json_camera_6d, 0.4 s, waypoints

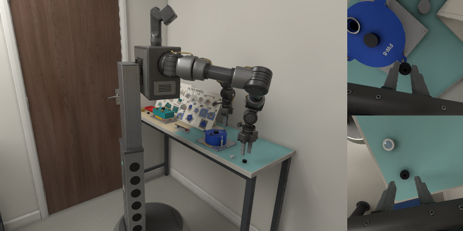R 400 202 1266, -2 95 30, 85 -15 51, 39. L 349 56 1545, -1 95 31, 48 -26 84, 24. Base. Camera 639, 1 -95 -30
{"right": {"position": [0.400, 0.202, 1.266], "rotation": [-0.528, -0.268, 0.806, 0.849, -0.146, 0.507], "gripper": 0.039}, "left": {"position": [0.349, 0.056, 1.545], "rotation": [-0.877, -0.154, 0.454, 0.480, -0.264, 0.837], "gripper": 0.024}, "base": [0.000, 0.000, 0.000]}

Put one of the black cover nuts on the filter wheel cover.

{"right": {"position": [0.400, 0.202, 1.266], "rotation": [-0.528, -0.267, 0.806, 0.849, -0.145, 0.507], "gripper": 0.039}, "left": {"position": [0.348, 0.065, 1.544], "rotation": [-0.880, -0.152, 0.450, 0.475, -0.263, 0.840], "gripper": 0.014}, "base": [0.000, 0.000, 0.000]}
